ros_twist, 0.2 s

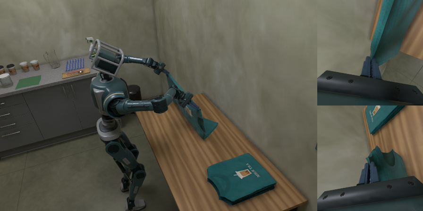R 577 -295 1105, 64 -48 -60, -68 0 -73, 4. L 575 304 1109, 73 0 -68, -68 -1 -73, 3. Base. Camera -26 -1566 2095, 21 80 -56, 95 -31 -10

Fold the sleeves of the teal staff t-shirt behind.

right_twist: {linear: {x: -0.141, y: 0.002, z: -0.131}, angular: {x: 0.00, y: 0.28, z: 0.01}}
right_gripper: {position: 0.003}
left_twist: {linear: {x: -0.141, y: 0.000, z: -0.128}, angular: {x: 0.02, y: 0.28, z: 0.00}}
left_gripper: {position: 0.001}
cmd_vel: {linear: {x: 0.000, y: 0.000}, angular: {z: 0.00}}
